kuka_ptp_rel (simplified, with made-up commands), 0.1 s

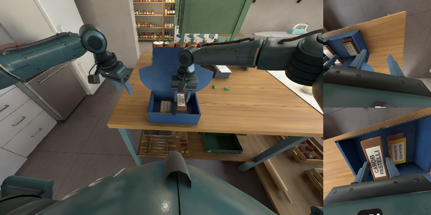R joints 105 12 -115 73 112 -74 53, 531 -46 105, 0 0 -100, -3 100 0, 47. L joints 93 53 -82 106 91 -88 30, 482 213 181, 18 -13 -97, 40 92 -4, 60. Torso joints 422. Base. Head 6 46. Camera 110 8 471, 69 7 -72, 10 -99 0

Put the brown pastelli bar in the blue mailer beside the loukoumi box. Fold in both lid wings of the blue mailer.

R: PTP_REL {A1 -1.62, A2 -0.84, A3 -1.26, A4 -1.42, A5 -0.13, A6 1.59, A7 -0.64}
R: GRIP(41.5)
L: PTP_REL {A1 -0.05, A2 -0.03, A3 -0.03, A4 -0.14, A5 -0.01, A6 0.04, A7 -0.11}
